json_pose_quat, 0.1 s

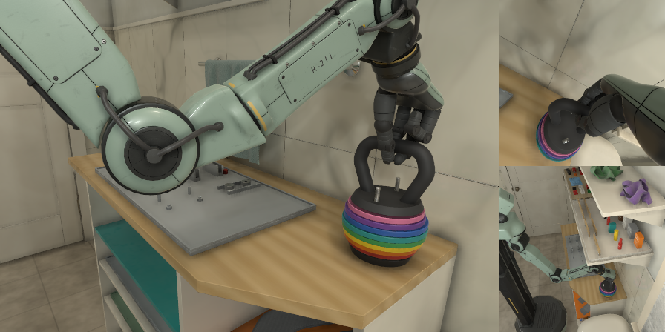R 714 -37 196, -2 7 -100, 99 10 -1, 0, tips 20 52 146, 31 68 148, 8 64 148, -13 51 67. Base. Camera 225 -427 345, 45 84 -29, 88 -47 1
{"arm": {"position": [0.714, -0.037, 0.196], "rotation": [0.030, -0.670, -0.741, -0.020], "gripper": 0.000, "thumb": [0.020, 0.052, 0.146], "index": [0.031, 0.068, 0.148], "middle": [0.008, 0.064, 0.148], "ring": [-0.013, 0.051, 0.067]}, "base": [0.000, 0.000, 0.000]}

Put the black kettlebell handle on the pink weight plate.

{"arm": {"position": [0.713, -0.037, 0.198], "rotation": [0.028, -0.671, -0.741, -0.023], "thumb": [0.027, 0.078, 0.133], "index": [0.027, 0.051, 0.141], "middle": [0.007, 0.053, 0.141]}}
